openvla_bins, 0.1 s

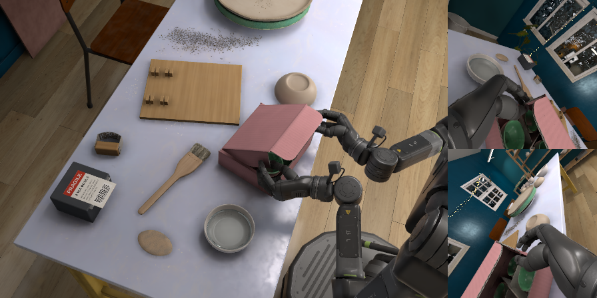R 248 -78 1255, -96 -17 20, 26 -73 63, 14, tips 15 32 125, 24 62 125, 6 62 125, -10 40 66, -21 39 60. L 106 43 1170, -57 -58 58, 80 -56 23, 0, tips 15 -38 124, 24 -52 126, 6 -54 125, -10 -43 56, -22 -42 50. Base. Camera 1114, 4 -55 -83

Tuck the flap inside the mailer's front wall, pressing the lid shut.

131 122 131 131 128 117 90 128 123 128 128 132 128 128 132 128 128 128 128 128 128 128 128 128 128 128 128 128 1 129 128 127 128 128 128 128 128 128 128 128 128 128 128 128 128 128 128
